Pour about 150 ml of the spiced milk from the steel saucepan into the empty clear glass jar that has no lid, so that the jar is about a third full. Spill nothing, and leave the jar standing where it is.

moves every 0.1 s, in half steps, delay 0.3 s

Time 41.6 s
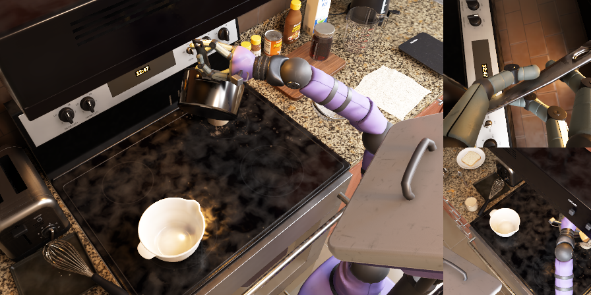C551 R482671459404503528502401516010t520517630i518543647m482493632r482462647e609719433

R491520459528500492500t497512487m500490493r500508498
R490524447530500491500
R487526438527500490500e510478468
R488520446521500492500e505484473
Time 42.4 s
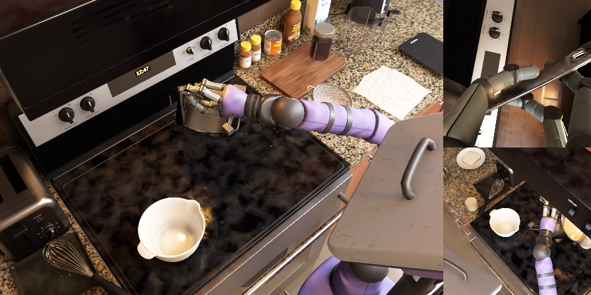C551 R476682438404503529492402482009t520516630i518542647m482490633r482459647e614711421

R502496499
hold
hold
hold
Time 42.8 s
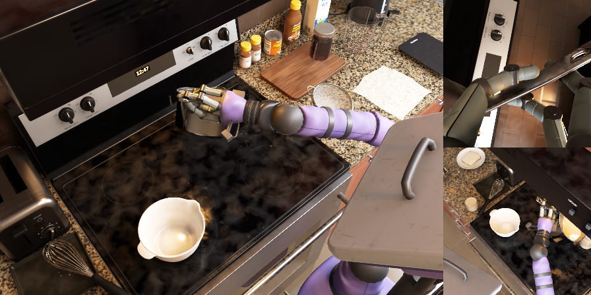C551 R476683437404502530492402481009t520517630i518542647m482490633r482459647e614711421

hold
Rm500502498r500511500
Rm500504498r500515499
Rm500506499r500516498
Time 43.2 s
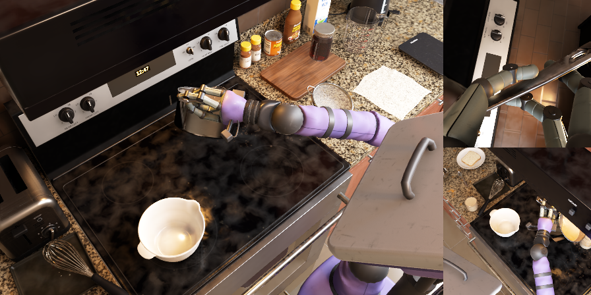C551 R476683437404502529492402481009t520516631i518541647m482489632r482458647e614711421

Rm500504499r500517498
Ri500482498m500501500r500517497
Rt498510489m500498500r500517497
hold
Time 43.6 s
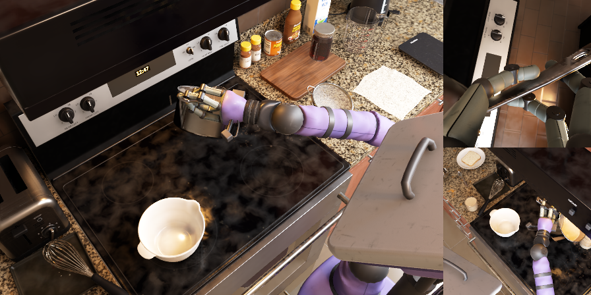C551 R476683437404502529492402481009t520518629i518543646m482493630r482461647e614711421

Rm500493500r500500501
Rm500492500r500497502
Rr500496502
Ri500483499m500493499r500500501
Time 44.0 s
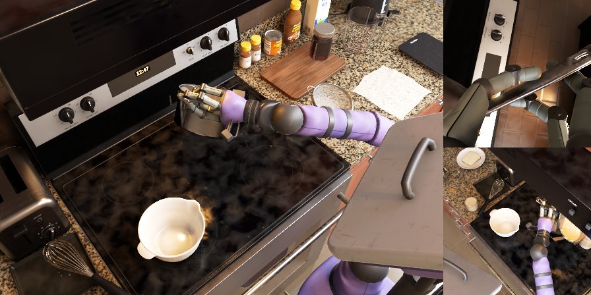C551 R476683437404502529492402481009t519518629i518544646m482493631r482466646e614711421

R501496497508500497500i500485498m500495497r500506499
Ri501487499m500499498r500512499
R502496499
hold
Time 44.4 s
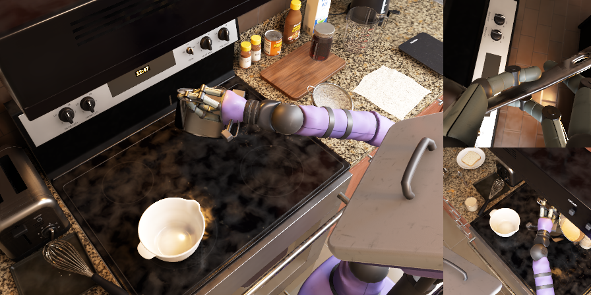C551 R476683437404502530492402481005t519518628i518539646m482487632r482456648e614711421

R502496499
hold
hold
hold
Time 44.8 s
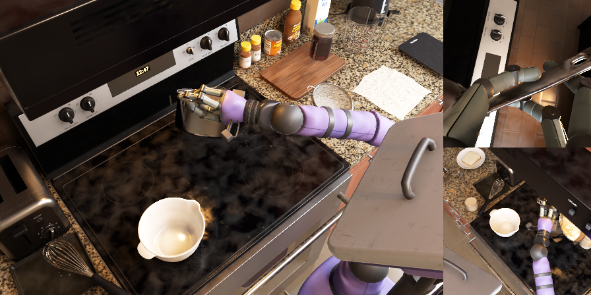C551 R476683437404502529492402480005t519518628i518540646m482487631r482458648e614711421

hold
hold
hold
hold
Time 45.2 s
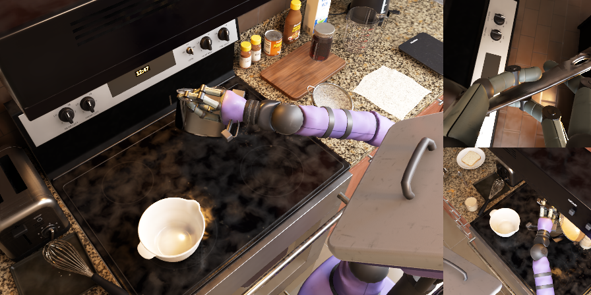C551 R476683437404502530492402480005t519519627i518540646m482488631r482458648e614711421

hold
hold
hold
hold
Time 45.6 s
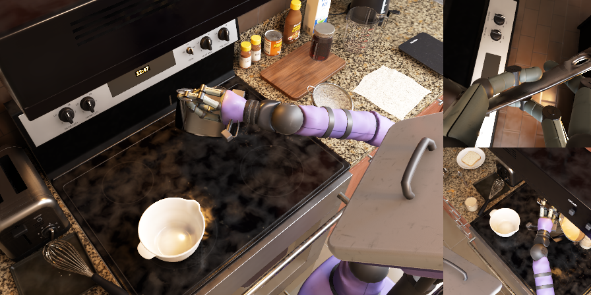C551 R476683437404502529492402480005t519519627i518541646m482488631r482458648e614711421

hold
hold
R503500493507498496500
R505502490510498496500
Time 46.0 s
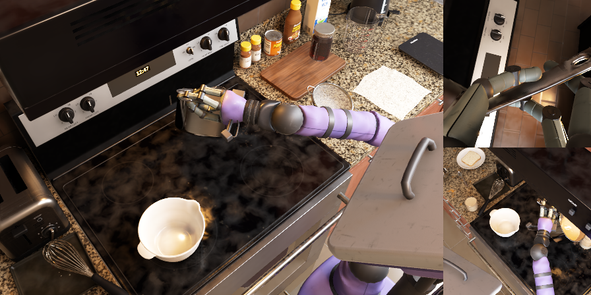C551 R476683437404502529492402480006t519519627i518541646m482488631r482458648e614711421

R510508482511498495500
R513512473514498496500
R517520463517498494500
R521526454519498493500e529500489
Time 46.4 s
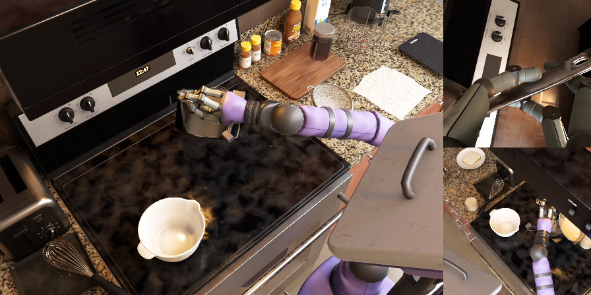C551 R477684436404502529491403479005t519519627i518541646m482488631r482458648e616711420

R527534445521496492500e532504491
R529538441522496491500e533504493
R530540436525496491500e532504494
R531542433525494491500
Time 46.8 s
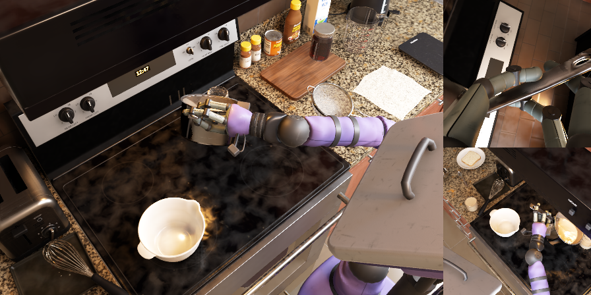C551 R482691425404503526489406469005t519519627i518541646m482488631r482458648e622711418

R531542433525494491500
R531540433527494490500
R531542433527494490500m500504500e521506496
R532542435527496490500m500507500
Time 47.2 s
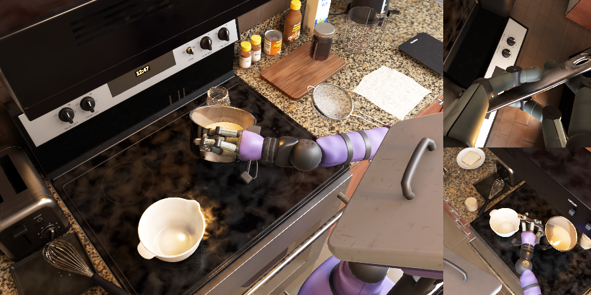C551 R488700412403504523486410458005t519519627i518541646m482488631r482458648e629712417

R529542434527496490500i500485499m500507500
R531540433527494490500m500507500
R530540436527494490500i500484498m500500501
R530538439525496491500m500497500e506498494
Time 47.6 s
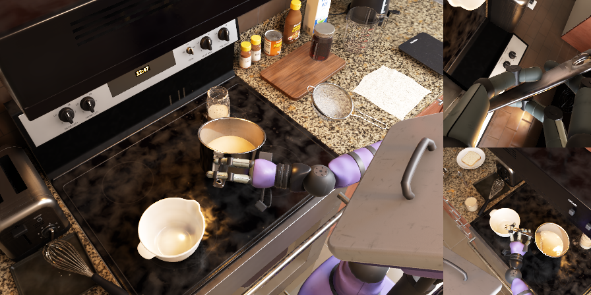C551 R495711396402506520484419443006t519519627i518541646m482493631r482458648e633713416

R524534445525496491500e500496496
R521530454524496492500e501494490
R519522462520496494500e501494487
R514516470517496494500e503494489
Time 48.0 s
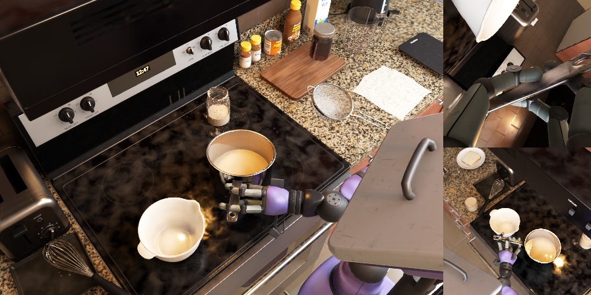C551 R501719384402508518483426435006t519520627i518541646m482493631r482459648e634713415

R509510480516498495500e501496490
R504506488514500496500
R501500494515500498500
hold
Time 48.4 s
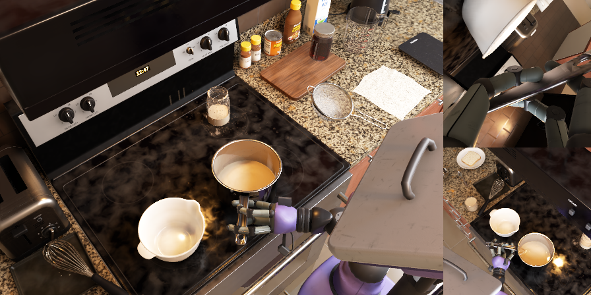C551 R505724376402509516482432429005t519520626i518542646m482492631r482459648e635712413

R500498500512500497500
R502498499512500497500
hold
R500498500512500497500
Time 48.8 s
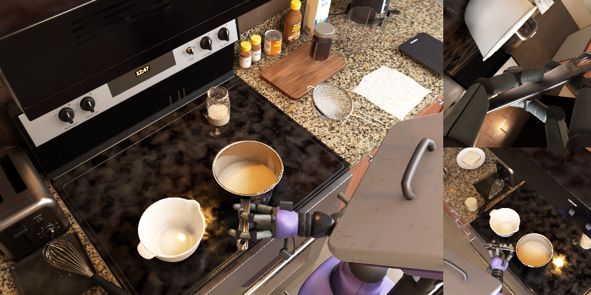C551 R505725375402509516482434427006t519520626i518542646m482492631r482459648e634712413

R500508500e500510500
R500524500e500528500
R500536500e502540496
R501540497e502542496
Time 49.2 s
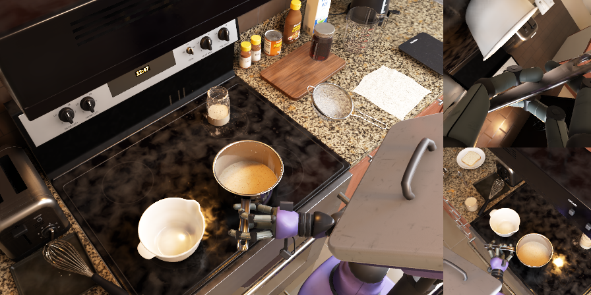C551 R505725375402509516482435426006t519520626i518542646m482492631r482459648e634713413

R501534497e502538496
R500522500e502526496
R500508500511500498500e502508496
R500500500m500497500e502498499
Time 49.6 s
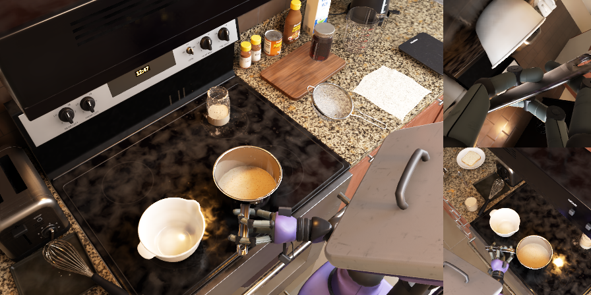C551 R505734375402509516482435426005t519520626i518542646m482492631r482460648e634722413

Rm500496501r500509499e502496499
Rm500494501
hold
Rt500487514i500513500m500506506r500485500
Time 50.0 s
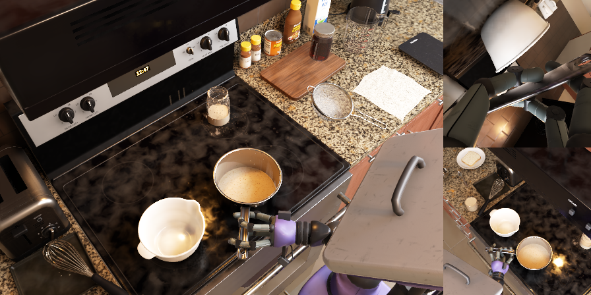C551 R505736375402509516482436425005t519521626i518542645m482491631r482461647e634723413

Rt500472521i500517499m500515509r500482499
Rt500471521i500518499r500482499
R500504500494500502500t500475512i500518497m500516508r500482497
Rt500478505i500508500m500514505r500482496
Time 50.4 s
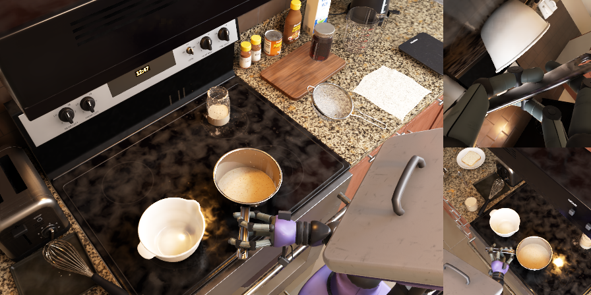C551 R505736375402509516482436425013t519516632i518546646m482491636r482456648e634723413

Rt500481502i500503501m500513503r500488498
Rt500485499i500500502m500512502r500500501
Rt500494498m500512502r500507502
R500500500t500500498m500509501
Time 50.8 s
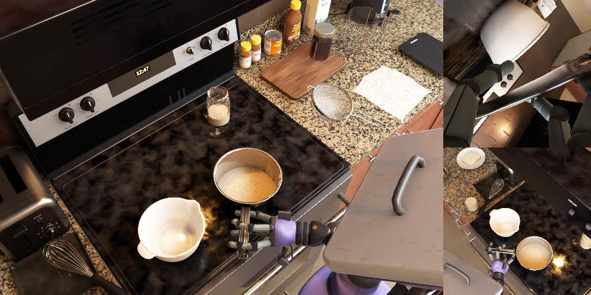C551 R505736375402508516482435426066t519482650i518565644m482510645r482433645e634723413

Rr500505501
Rt500502499
R500500500
hold
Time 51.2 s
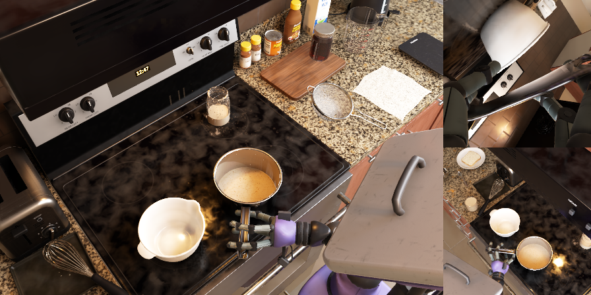C551 R505736375402508516482435426075t519473648i518565646m482523647r482438646e634723413

hold
hold
R498500501
hold
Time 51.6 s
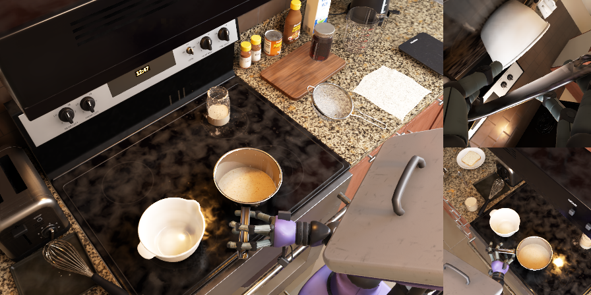C551 R505736375402508516482435426073t519475647i518564646m482524647r482439647e634723413

hold
hold
R507500500t500484500i500477501m500517500r500520500
R515500498t500478500i500482501m500523500r500514500
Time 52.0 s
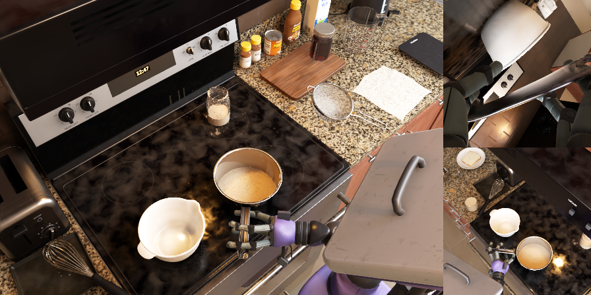C551 R505736375402508516482435426073t519475647i518564646m482524647r482439647e634723413

R530500495501500497500t500475500i500492500m500526500r500505500
R543502494500500496500t500479499i500507499m500523499r500490499
R554500492499500491500t500484499i500512499m500517499r500487499
R557492490499500487500i500512499
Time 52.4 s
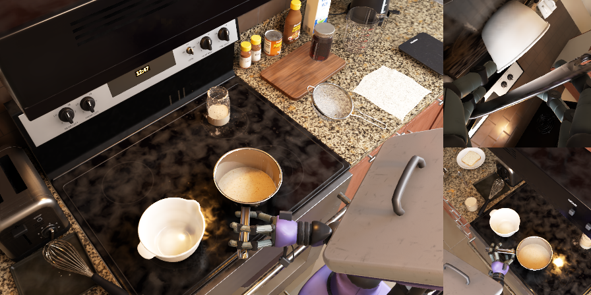C551 R507736375402509516482435426076t519459647i518551647m482540647r482453647e637725414

R550472492498500485500i500509499m500505500r500495500e519522519
R537452495497500481500i500503500e499510517
R526448496497500481500i500498500e488498510
R518456495498500485500i500496501
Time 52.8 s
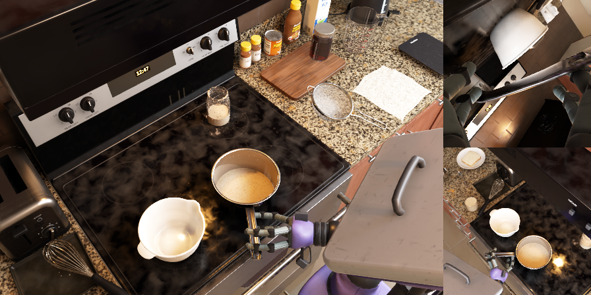C551 R520734373403518516476436427108t519439646i518564646m482560646r482440646e643730417

R512470497498500489500
R508480497498500494500
hold
hold
